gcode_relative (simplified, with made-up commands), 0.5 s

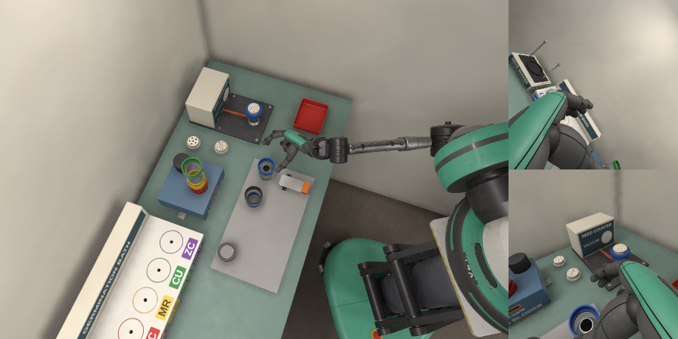R 417 -453 134, 68 12 -72, 18 -98 1, 84, tips 15 -3 125, 24 96 126, 6 96 126, -10 41 66, -21 40 59. L 460 121 453, 28 -96 -2, -95 -28 13, 96, tips 15 12 123, 21 -106 124, 4 -106 125, -13 -107 122, -28 -104 102. Camera 568 38 1199, -7 -39 -92, -98 19 0

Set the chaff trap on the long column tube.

T1 G91 G1 X3.6 Y1.7 Z-21.7 A0.3 B-0.4 C-0.2 S84.1
